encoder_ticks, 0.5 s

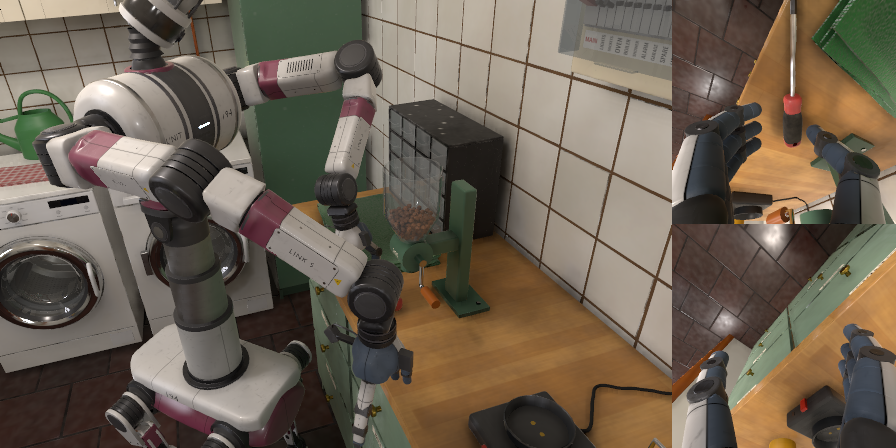R joints 98 8 22 43 -27 -58 -80, 674 -241 964, 0 0 -100, 0 100 0, 126, tips 0 -75 145, 23 74 147, 0 74 147, -23 74 147. L joints 103 17 47 108 -108 -51 -10, 494 90 947, 27 2 -96, 29 95 10, 51, tips 0 35 145, 23 -34 146, 0 -33 147, -23 -34 146. Torso joints 338. Camera 920 -774 1640, -43 76 -49, 88 47 -6
3162,2138,2293,2540,1745,1386,1139,126,0,-75,145,23,74,147,0,74,147,-23,74,147,3224,2242,2580,3272,815,1470,1936,51,0,35,145,23,-34,146,0,-33,147,-23,-34,146,338

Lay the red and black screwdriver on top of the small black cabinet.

3162,2138,2293,2539,1745,1386,1139,126,0,-75,145,23,74,147,0,74,147,-23,74,147,3197,2245,2569,3241,785,1479,1993,52,0,36,144,23,-33,146,0,-34,146,-23,-34,146,338
